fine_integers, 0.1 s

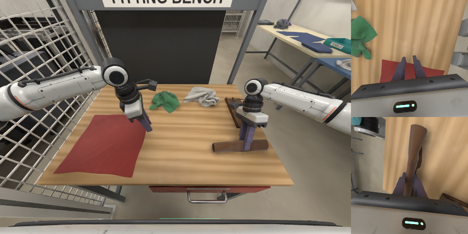R 404 -312 884, -47 -3 -88, 88 6 -47, 25. L 459 118 956, 4 -17 -99, -97 -26 0, 25. Base. Head 0 49. Camera 148 0 1368, 66 0 -75, 0 -100 0
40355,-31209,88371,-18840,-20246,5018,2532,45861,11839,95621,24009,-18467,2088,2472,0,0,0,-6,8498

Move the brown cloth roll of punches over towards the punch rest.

40347,-31109,88575,-18894,-20301,4944,3932,45844,11853,95632,24009,-18467,2094,2472,-8,0,0,-6,8487
